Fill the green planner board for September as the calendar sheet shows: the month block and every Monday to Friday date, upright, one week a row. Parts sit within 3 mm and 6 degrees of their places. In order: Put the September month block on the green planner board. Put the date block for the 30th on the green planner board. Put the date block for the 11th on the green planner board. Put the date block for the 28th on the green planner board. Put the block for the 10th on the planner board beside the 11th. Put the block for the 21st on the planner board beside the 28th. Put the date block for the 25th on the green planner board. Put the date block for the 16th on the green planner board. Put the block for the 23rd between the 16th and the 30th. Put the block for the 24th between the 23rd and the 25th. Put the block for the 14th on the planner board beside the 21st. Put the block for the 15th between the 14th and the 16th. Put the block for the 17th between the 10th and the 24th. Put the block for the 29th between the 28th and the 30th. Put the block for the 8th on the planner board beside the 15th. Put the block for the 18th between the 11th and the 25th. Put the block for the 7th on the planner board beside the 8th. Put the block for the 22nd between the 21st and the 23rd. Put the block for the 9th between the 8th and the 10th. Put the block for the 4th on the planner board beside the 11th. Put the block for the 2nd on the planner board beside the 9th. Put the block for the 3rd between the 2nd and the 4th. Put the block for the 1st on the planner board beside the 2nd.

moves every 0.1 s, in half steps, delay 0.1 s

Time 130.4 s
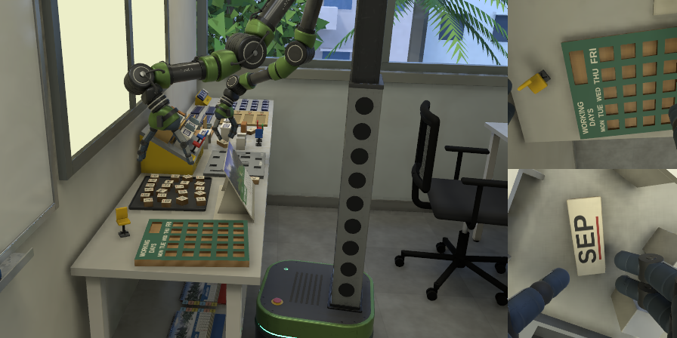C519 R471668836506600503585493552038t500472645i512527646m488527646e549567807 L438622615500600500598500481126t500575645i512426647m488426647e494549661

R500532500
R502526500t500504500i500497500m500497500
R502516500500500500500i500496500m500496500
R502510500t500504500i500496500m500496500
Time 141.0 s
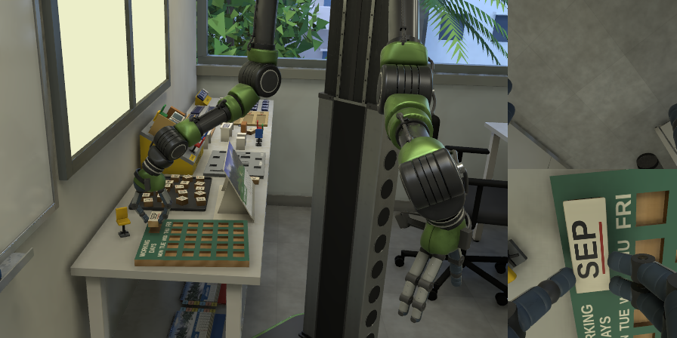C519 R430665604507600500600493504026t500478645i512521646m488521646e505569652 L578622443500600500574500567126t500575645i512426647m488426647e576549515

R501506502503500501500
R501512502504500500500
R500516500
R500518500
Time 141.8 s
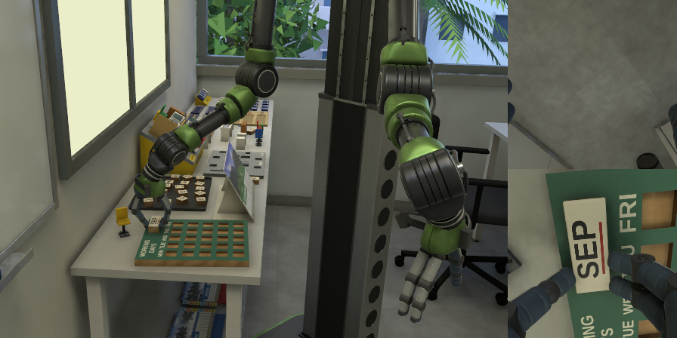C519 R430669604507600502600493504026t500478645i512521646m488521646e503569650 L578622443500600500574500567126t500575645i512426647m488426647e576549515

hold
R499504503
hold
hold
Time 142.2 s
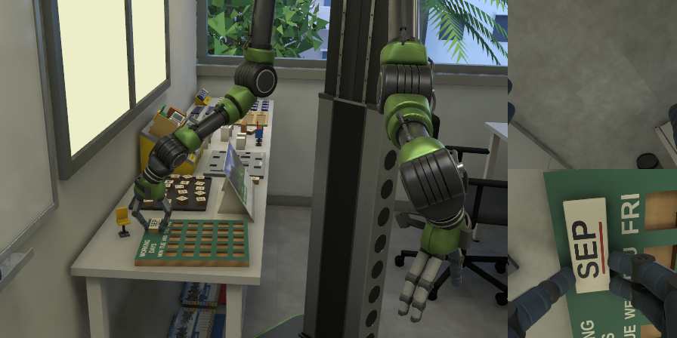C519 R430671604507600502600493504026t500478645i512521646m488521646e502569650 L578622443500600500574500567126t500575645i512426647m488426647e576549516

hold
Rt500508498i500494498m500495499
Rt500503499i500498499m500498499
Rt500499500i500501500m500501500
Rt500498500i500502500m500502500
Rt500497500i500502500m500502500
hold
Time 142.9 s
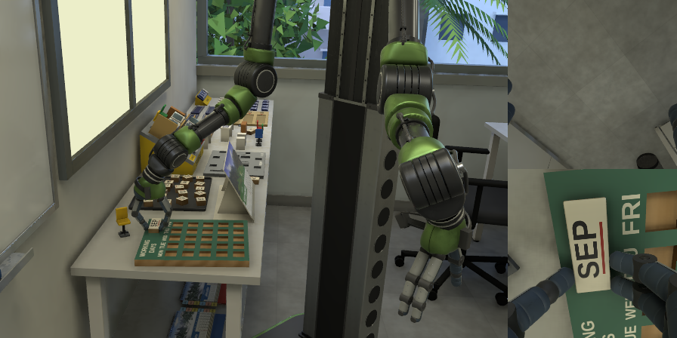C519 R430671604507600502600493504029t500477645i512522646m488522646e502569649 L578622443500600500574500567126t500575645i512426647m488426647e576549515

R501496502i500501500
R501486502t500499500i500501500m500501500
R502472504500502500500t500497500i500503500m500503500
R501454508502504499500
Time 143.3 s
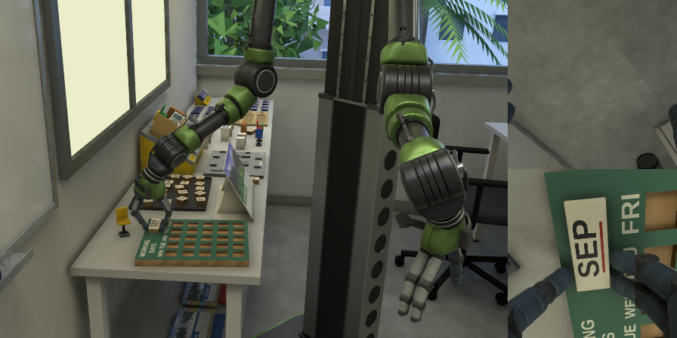C519 R430670604507600502600493504032t500474645i512524646m488524646e502569650 L578622443500600500574500567126t500575645i512426647m488426647e576549515

R501444519503508501500
R502454545501516502500
R501472574501528502500i500501500m500501500
R500488608501542502500
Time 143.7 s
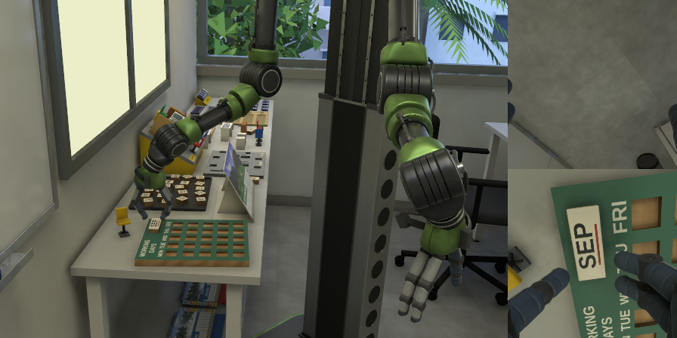C519 R430662607506600503600494499038t500472645i512526646m488526646e507569653 L578622443500600500574500567126t500575645i512426647m488426647e576549515

R499496633503554503500
R499502648503560503500
R499504652504562505500
R500502654504564505500
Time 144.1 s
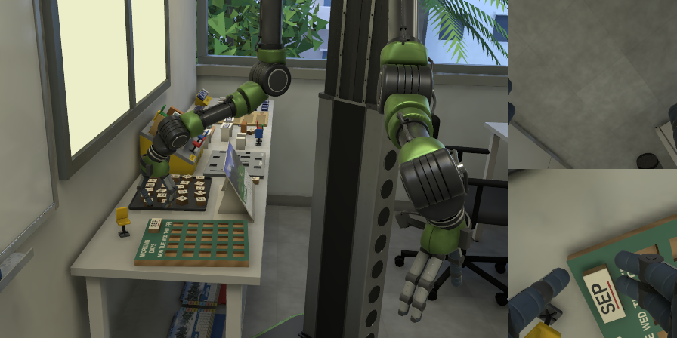C519 R430661627506600501596495471038t500472645i512527646m488527646e514569657 L578622443500600500574500567126t500575645i512426647m488426647e576549515

R500502654504564505500
R501502656503564503500
R501502656503562503500
R499502657503562503500
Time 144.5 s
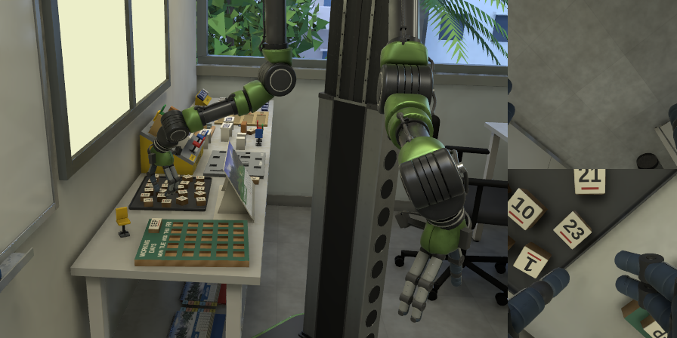C519 R430661653504600501578497438038t500472645i512527646m488527646e518569657 L578622443500600500574500567126t500575645i512426647m488426647e576549515

R499502657503564503500
R499504657503564503500
R501504656502564504500
R499502657502562504500
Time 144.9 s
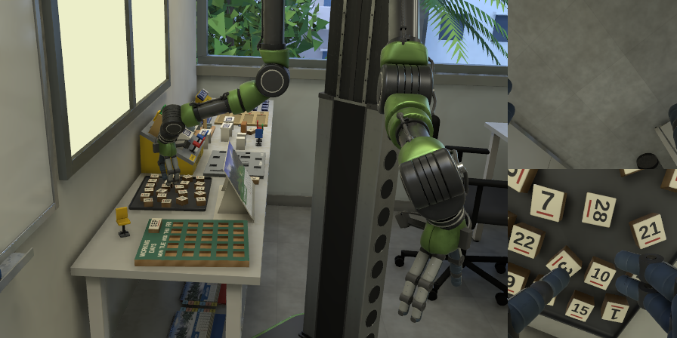C519 R430662679503600500550499413038t500472645i512527646m488527646e514569654 L578622443500600500574500567126t500575645i512426647m488426647e576549515

R501502656503562503500
R499504648503560501500
R499504633503554501500
R499508600501540502500
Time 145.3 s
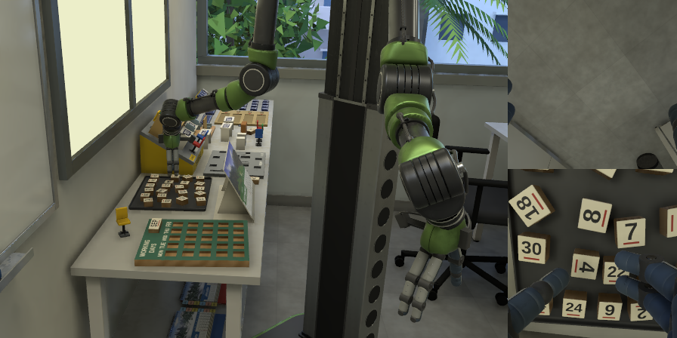C519 R430662705501600500516499401038t500472645i512527646m488527646e503569657 L578622443500600500574500567126t500575645i512426647m488426647e576549515

R500512567501526502500
R499510535
R500504515502506499500
hold
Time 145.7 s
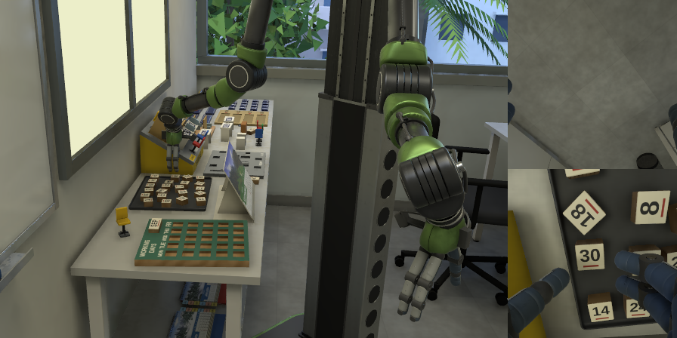C519 R429664719500600499497499400038t500472645i512527646m488527646e495568663 L578622443500600500574500567126t500575645i512426647m488426647e576549515

hold
hold
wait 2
R500502500
hold
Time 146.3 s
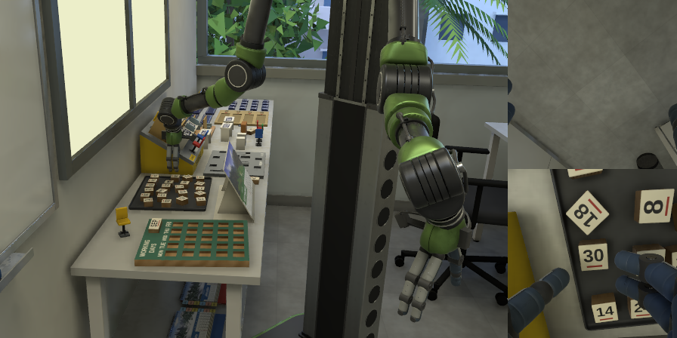C519 R429664719500600500496500400038t500472645i512527646m488527646e494568663 L578622443500600500574500567126t500575645i512426647m488426647e576549515

hold
hold
R503510501
R503522501
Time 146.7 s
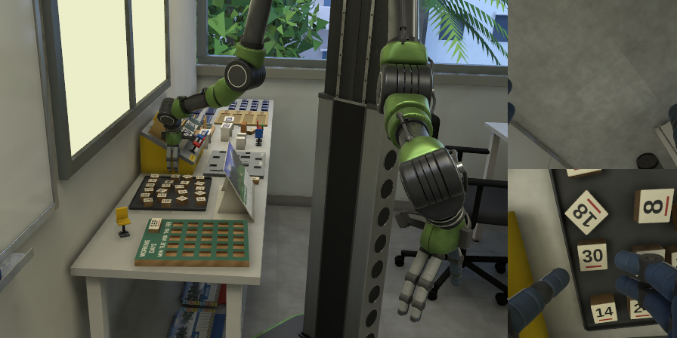C519 R429664719500600500496500400038t500472645i512527646m488527646e494568663 L578622443500600500574500567126t500575645i512426647m488426647e576549515

R503532501
R503538501
R503534501
R501526502t500504500i500496500m500496500
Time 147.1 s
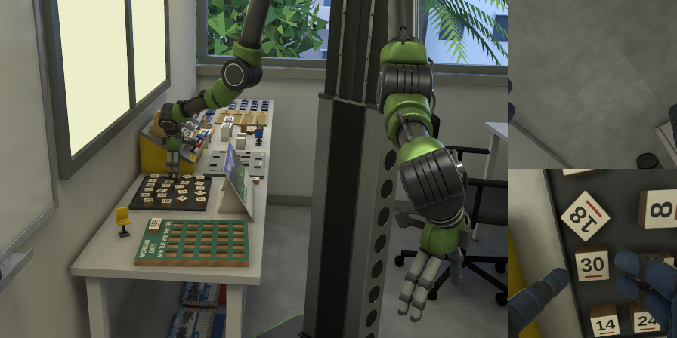C519 R430670719500600500496500400038t500472645i512527646m488527646e492567665 L578622443500600500574500567126t500575645i512426647m488426647e576549515

R501518502t500505500
R501512502t500505500i500495500m500496500
Rt500505500i500495500m500496500
Rt500505500i500496500m500496500
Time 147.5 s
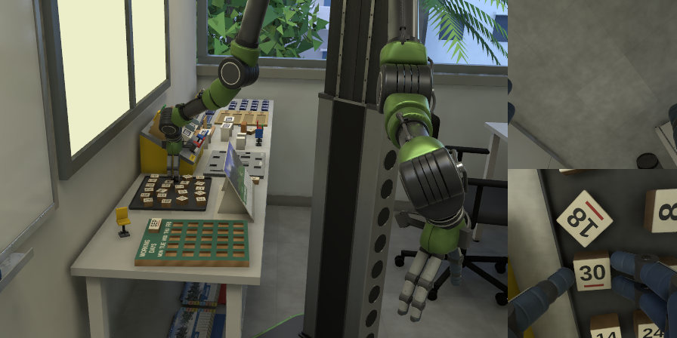C519 R430673719500600500496500400029t500477645i512523646m488523646e489566666 L578622443500600500574500567126t500575645i512426647m488426647e576549515

Rt500500499i500501500m500496500
R503498501t500503498i500497499m500498499
R503488501t500508497i500494498m500495498
R503474501t500512497i500491498m500493498
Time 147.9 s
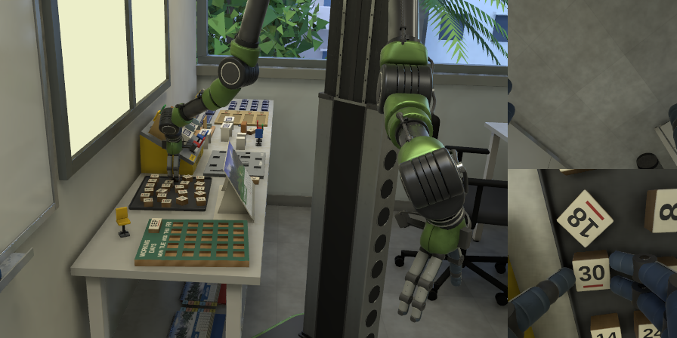C519 R430673719500600500496500400027t500478645i512522646m488522646e489566667 L578622443500600500574500567126t500575645i512426647m488426647e576549515

R502448499500502500500i500492498
R501430493500506500500t500509497
R506432474500518500500i500491497
R511450448500532500500m500492497
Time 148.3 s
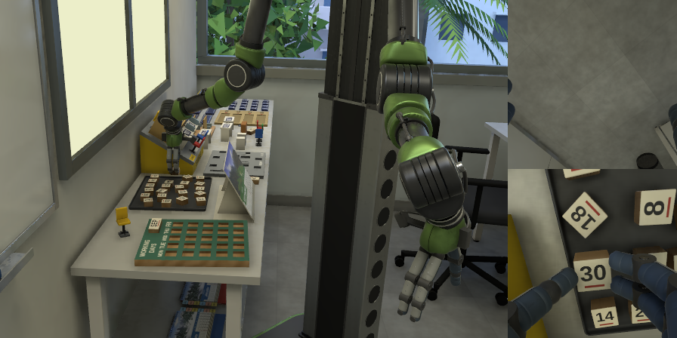C519 R430664718500600500493500400026t500479645i512522646m488522646e494568664 L578622443500600500574500567126t500575645i512426647m488426647e576549515

R518474410498554501500
R525490379498574501500
R534498358498590501500
R539498349500598500500
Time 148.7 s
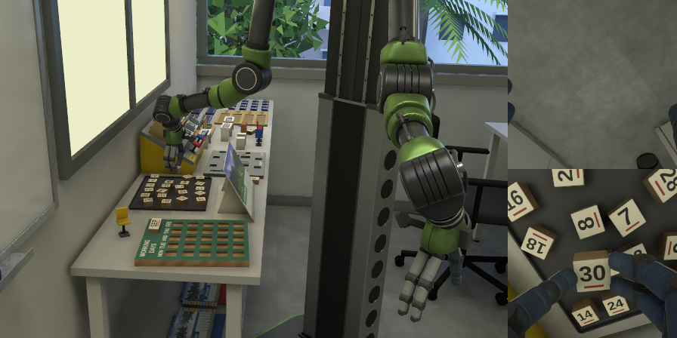C519 R433659702499600500461500408025t500479645i512521646m488521646e500569659 L578622443500600500574500567126t500575645i512426647m488426647e576549515

R543498345500602500500
R547498344498602501500
R552500346494604507500
R555500347492604512500
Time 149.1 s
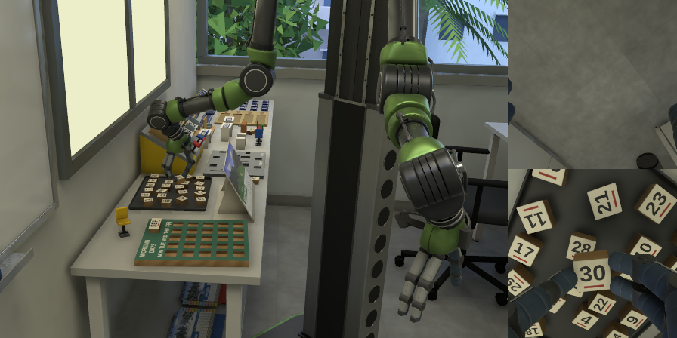C519 R440659675498600501416499446025t500479645i512521646m488521646e504569656 L578622443500600500574500567126t500575645i512426647m488426647e576549515

R559500347490604508500
R562500348490604502500
R565500349491604495500
R565500351493604488500
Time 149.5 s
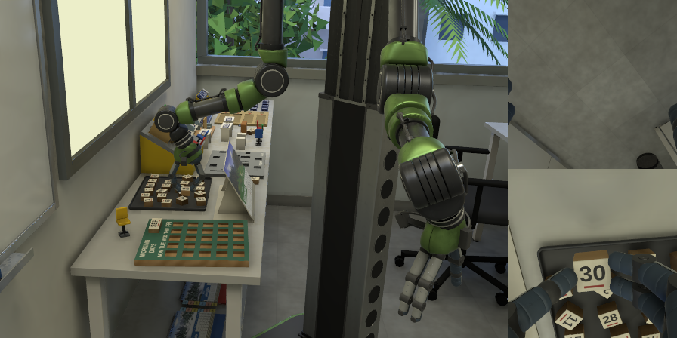C519 R449659649493600501400493504025t500479645i512521646m488521646e514569655 L578622443500600500574500567126t500575645i512426647m488426647e576549515

R568498352493604488500
R576498355492606492500
R587498361494606496500
R599498369495604498500
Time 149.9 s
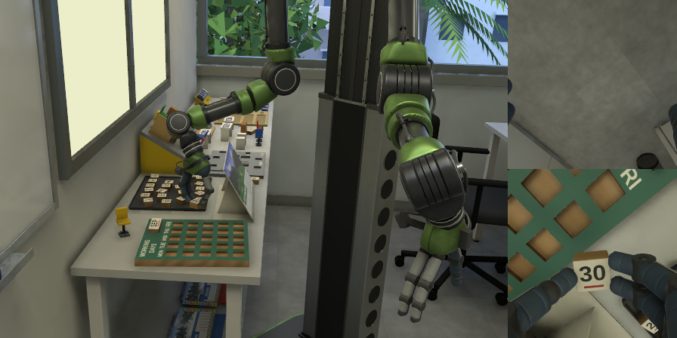C519 R461659624499600502420498560025t500479645i512521646m488521646e521568659 L578622443500600500574500567126t500575645i512426647m488426647e576549515

R605498384494598500500
R605500399494590500500
R600500419494578500500
R591502433494568500500
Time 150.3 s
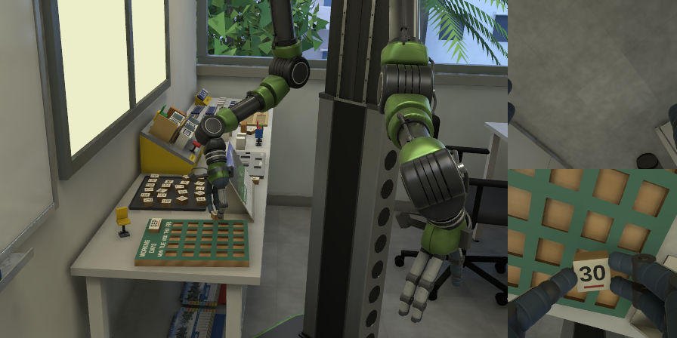C519 R479659604499600503464497593025t500479645i512521646m488521646e528566672 L579622443500600500574500567126t500575645i512426647m488426647e576549515

R574508449494552500500
R558518463494538500500
R536528476496522500500
R521534489496512500500
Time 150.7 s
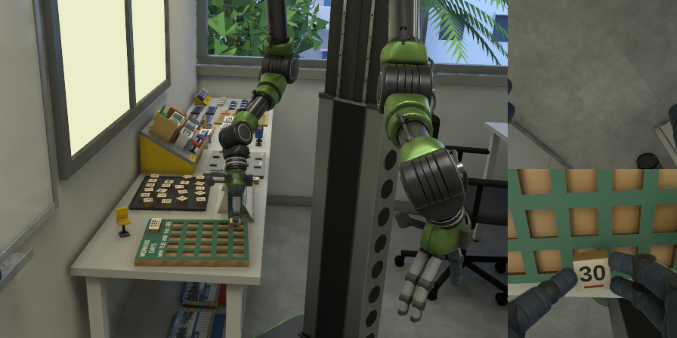C519 R490660596500600502491498600025t500479645i512521646m488521646e522564682 L578622443500600500574500567126t500575645i512426647m488426647e576549515

R509526496
hold
hold
hold
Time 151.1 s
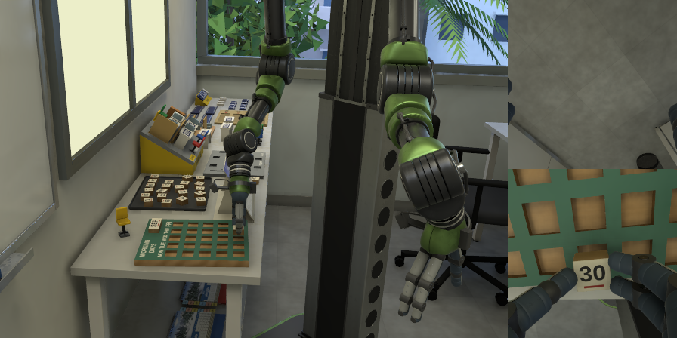C519 R493665594500600500497500600025t500479645i512521646m488521646e519565681 L578622443500600500574500567126t500575645i512426647m488426647e576549515

R499500503
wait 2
R501504502
R501510502
R501516502503502501500
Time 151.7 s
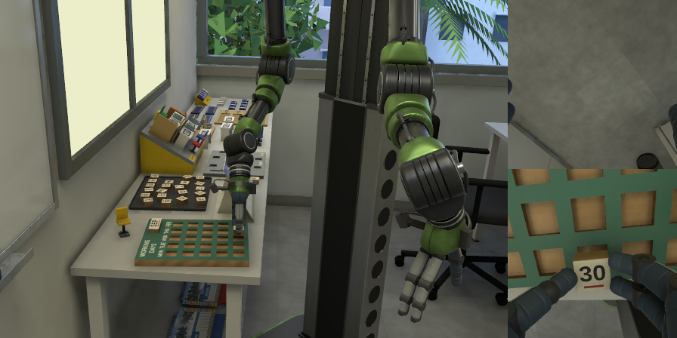C519 R493666594500600500497500600025t500479645i512521646m488521646e519565681 L578622443500600500574500567126t500575645i512426647m488426647e576549515

R499520503
R499520503
R501516502
R502514504
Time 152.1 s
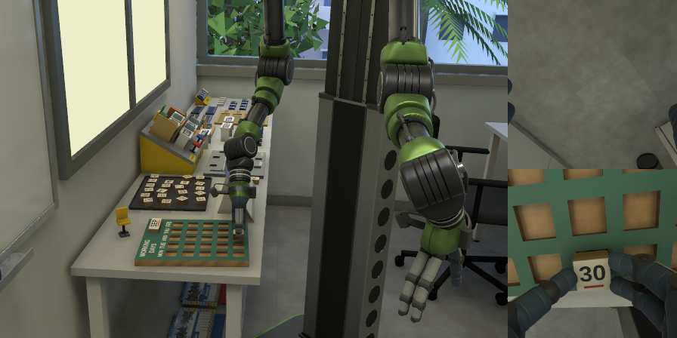C519 R493669594500600501498499600025t500479645i512521646m488521646e518566679 L578622443500600500574500567126t500575645i512426647m488426647e576549515

R502512504
R500510504
hold
hold
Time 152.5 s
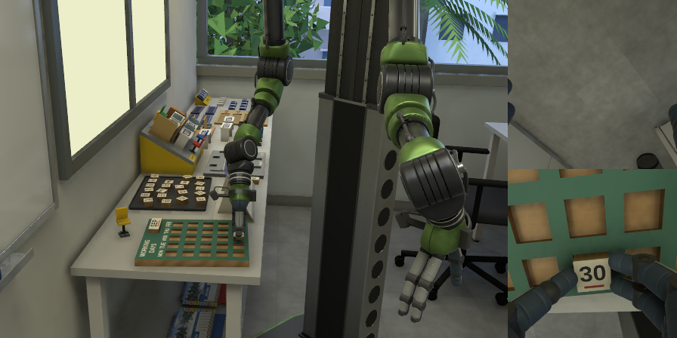C519 R493671595499600501498499600025t500479644i512521646m488522646e518566678 L578622443500600500574500567126t500575645i512426647m488426647e576549515

hold
R501500502t500506499i500493498m500494499
Rt500502500i500498500m500498500
Rt500499500i500501500m500501500
Rt500498500i500502500m500502500
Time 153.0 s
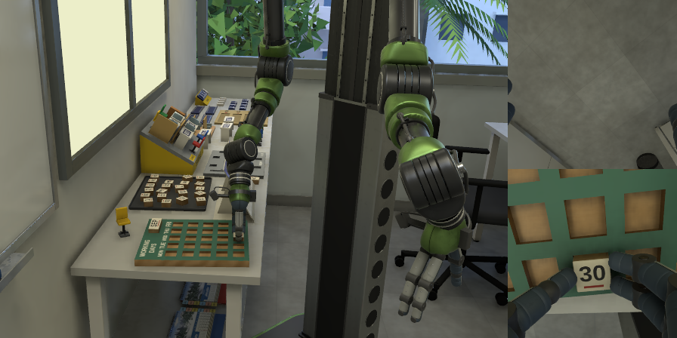C519 R493671595499600501498499600026t500478645i512521646m488522646e518566678 L578622443500600500574500567126t500575645i512426647m488426647e576549515

hold
Ri500501500
R501496502
R501486502t500499500i500501500
R499472503t500497500i500503500m500503500
R493454505498496501500t500496500
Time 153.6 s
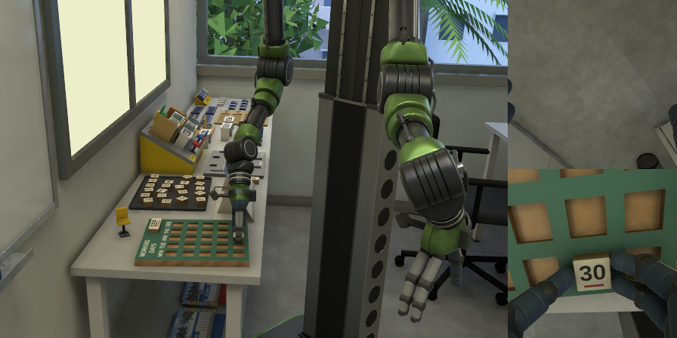C519 R493670595500600501498499600030t500476645i512524646m488524646e518566678 L578622443500600500574500567126t500575645i512426647m488426647e576549515

R486444508500492500500
R469454515500484500500
R453470522500474500500i500501500
R431486533500460500500
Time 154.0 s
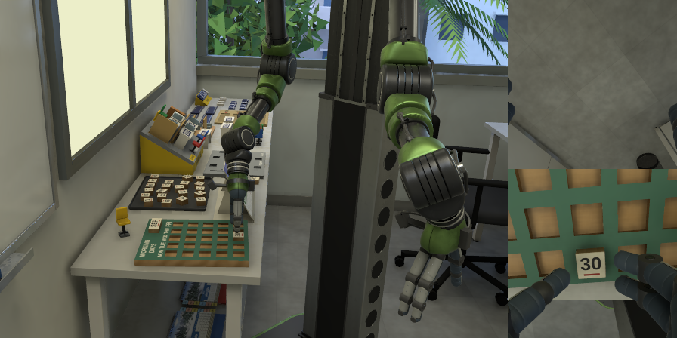C519 R490662595499600501493499600037t500472645i512526646m488526646e521565681 L578622443500600500574500567126t500575645i512426647m488426647e576549515

R411494542500446500500
R395500555499432498500
R385502568499420498500
R384502586500408500500
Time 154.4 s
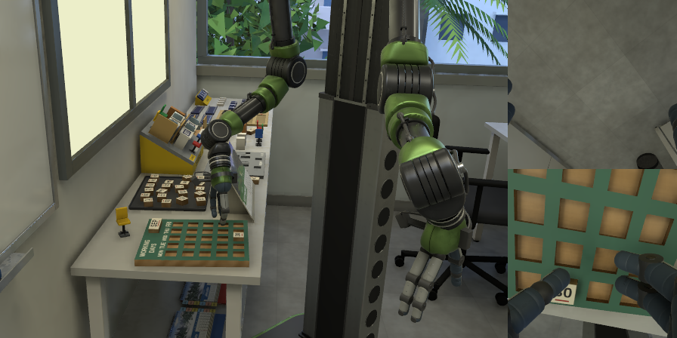C519 R477661602499600501465499594037t500472645i512527646m488526646e526566672 L578622443500600500574500567126t500575645i512426647m488426647e576549515

R388502601500400500500
R402502617502394499500
R417502628504392498500
R438502637504392500500
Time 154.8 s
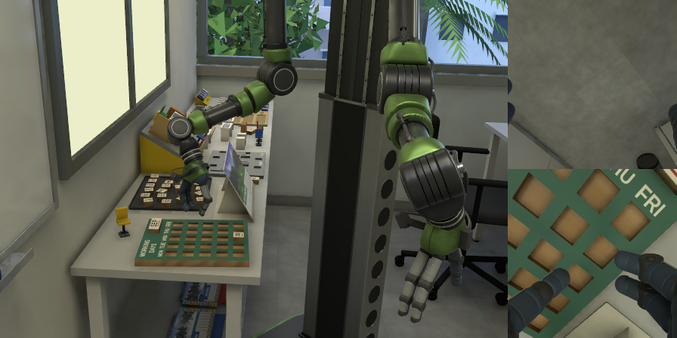C519 R458662617499600499421500561037t500472645i512527646m488526646e517569658 L578622443500600500574500567126t500575645i512426647m488426647e576549515

R458502642503392503500
R480502647503394503500
R496502649505398502500
R512502651506402500500
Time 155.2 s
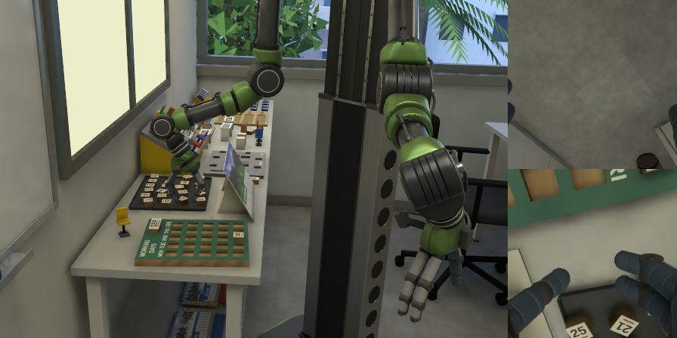C519 R449662641498600498400498502037t500472645i512527646m488526646e510569655 L578622443500600500574500567126t500575645i512426647m488426647e576549515

R524502650507406497500
R536502641507414497500
R540504626506426498500
R533510595506444500500
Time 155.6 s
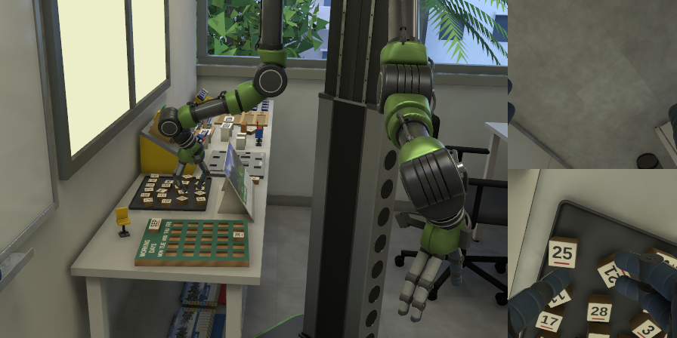C519 R452662665500600498414499450037t500472645i512527646m488526646e515569655 L578622443500600500574500567126t500575645i512426647m488426647e576549515

R523514564504462500500
R512512534
R504506516503490501500
R500502506
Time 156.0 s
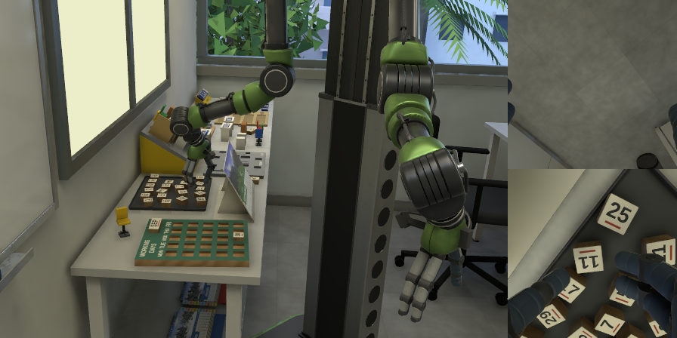C519 R457664678501600499429500429037t500472645i512527646m488526646e519569653 L578622443500600500574500567126t500575645i512426647m488426647e576549515

hold
hold
hold
R501510502
R503522501
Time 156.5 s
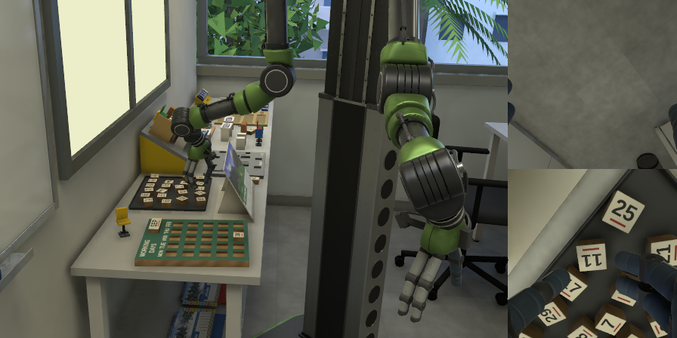C519 R457664679500600500430500428037t500472645i512527646m488526646e519569653 L578622443500600500574500567126t500575645i512426647m488426647e576549515

R501532502
R501538502500498500500
R501534502
R501528502t500503500i500496500m500497500
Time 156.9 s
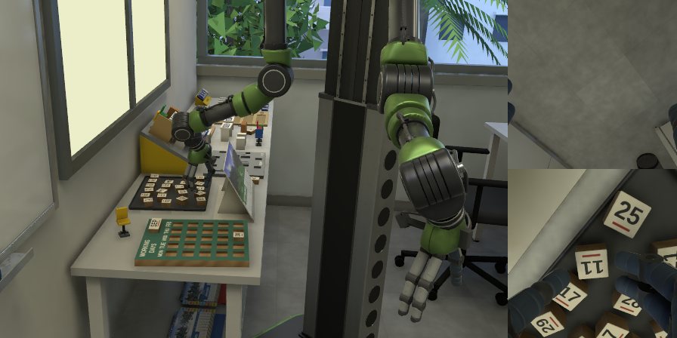C519 R457669679500600500431500428037t500472645i512527646m488526646e517569653 L578622443500600500574500567126t500575645i512426647m488426647e576549515

R501518502t500504500m500496500
R501510502i500496500
Rt500504500i500496500m500496500
R501502502t500504500i500496500m500496500
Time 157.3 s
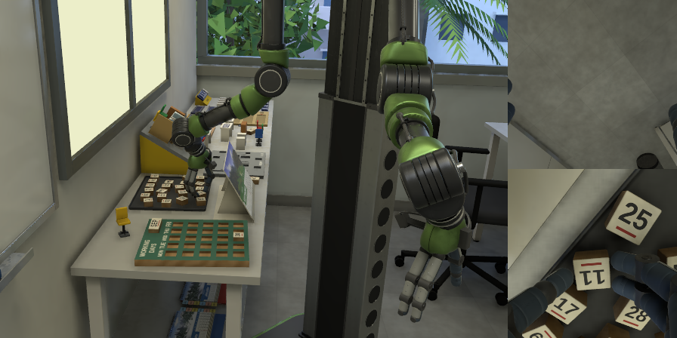C519 R457673679500600500431500428031t500476645i512523646m488523646e515569654 L578622443500600500574500567126t500575645i512426647m488426647e576549515

Rt500504500i500496500
R501498502t500501500i500499500m500499500
R501486502t500505498i500496499m500497499
R501470502t500509497i500493498m500493498
R497446499t500510496i500492497
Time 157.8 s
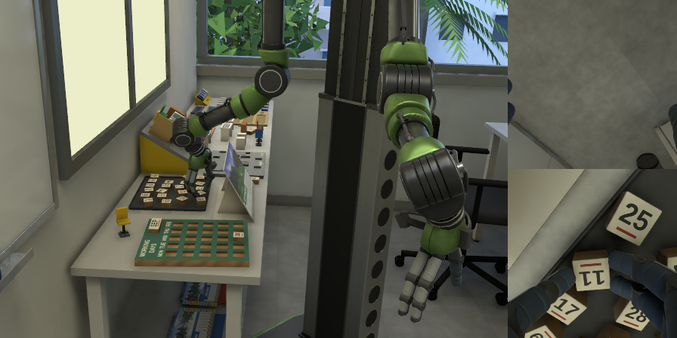C519 R457672679500600500431500428027t500477645i512522647m488522646e516569654 L578622443500600500574500567126t500575645i512426647m488426647e576549515

R497430493500498500500t500510497i500491497m500492498
R489436474500490500500
R481454449500480500500m500491498
R471476415500468500500
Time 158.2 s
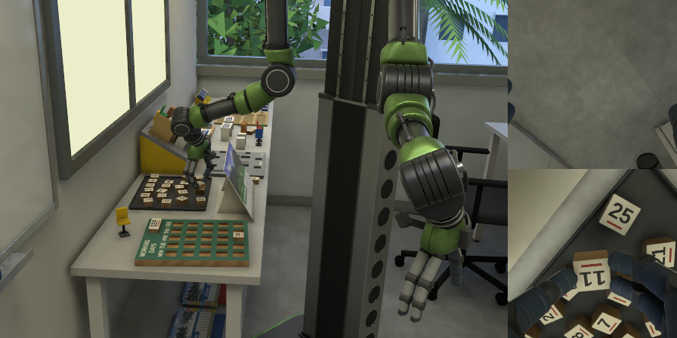C519 R456662677500600500432500426025t500479645i512521646m488521646e521569653 L578622443500600500574500567126t500575645i512426647m488426647e576549515

R465490387500458500500
R469496363498450501500
R481498352497444499500
R498498347497442499500
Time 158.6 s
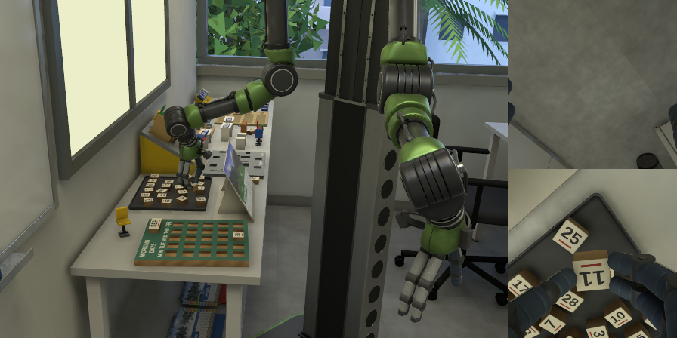C519 R451659659500600501450501413025t500479645i512521646m488521647e520569657 L578622443500600500574500567126t500575645i512426647m488426647e576549515

R512498347497442499500
R527498352498446501500
R536500363497450499500
R537510391497460499500
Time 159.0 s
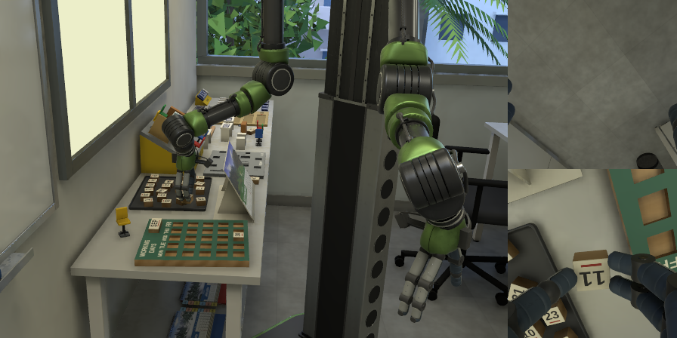C519 R452659633500600501482501402025t500479645i512521646m488521647e515569659 L578622443500600500574500567126t500575645i512426647m488426647e576549515

R530520422497470499500
R519532457497482499500
R509534481
R504526494
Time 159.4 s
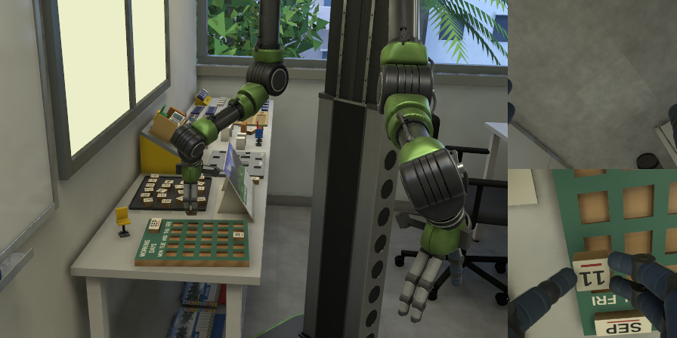C519 R457661617500600501502501400025t500479645i512521646m488521647e511569657 L578622443500600500574500567126t500575645i512426647m488426647e576549515

R502514499
hold
hold
hold
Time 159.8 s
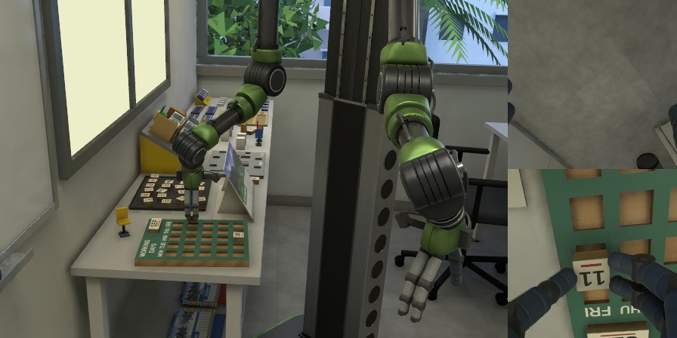C519 R457665616500600500503500400025t500479645i512521646m488521647e509569655 L578622443500600500574500567126t500575645i512426647m488426647e576549515

R502504504498500501500
R502510504
R502516504499498503500
R501518502
R499518503
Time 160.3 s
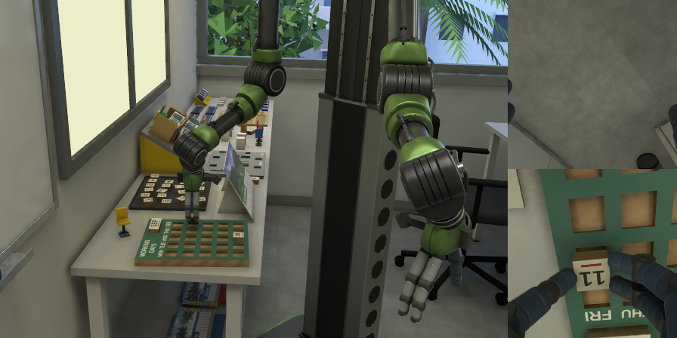C519 R458667617499600500504500400025t500479645i512521646m488521647e509569655 L578622443500600500574500567126t500575645i512426647m488426647e576549515

R499516503498500501500
R499514503
R501514502
hold
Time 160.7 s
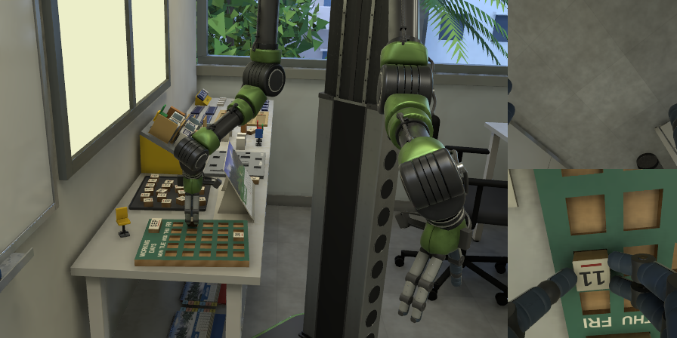C519 R457670616499600499504499400025t500479645i512521646m488521647e509569654 L578622443500600500574500567126t500575645i512426647m488426647e576549515

hold
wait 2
Rt500505499i500496499m500496499
Rt500499500i500499500m500499500
Rt500499500i500502500m500502500
